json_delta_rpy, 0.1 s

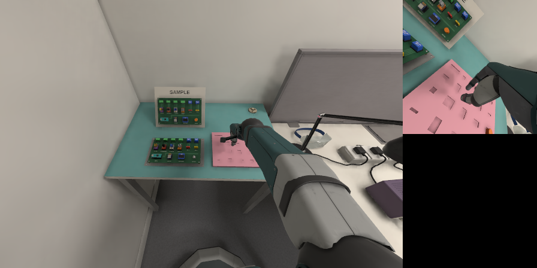R 146 644 69, 1 0 -100, 13 99 0, 4, tips 15 33 125, 15 61 125, 7 43 74. Base. Head 83 49. Camera -50 250 605, 7 65 -76, 99 -11 0

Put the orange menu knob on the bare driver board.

{"base": {"forward": 19.4, "left": 0.0, "turn_left": 0.0}}
